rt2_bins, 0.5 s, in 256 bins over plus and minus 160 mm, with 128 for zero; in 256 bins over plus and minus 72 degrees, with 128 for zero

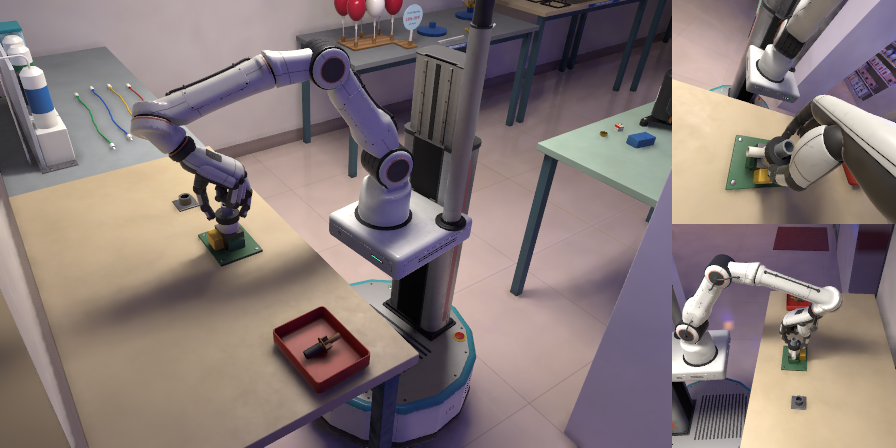R 515 -103 100, 1 1 -100, -86 51 0, 36, tips 22 27 176, 21 105 178, 9 64 89, -15 61 79, -31 59 72. Base. Camera 1058 938 866, -54 -62 -57, -76 65 1

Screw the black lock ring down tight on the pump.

0 127 128 128 128 128 207 172 128 124 128 128 133 128 128 127 139 129 124 136 128 126 133 128 128 128
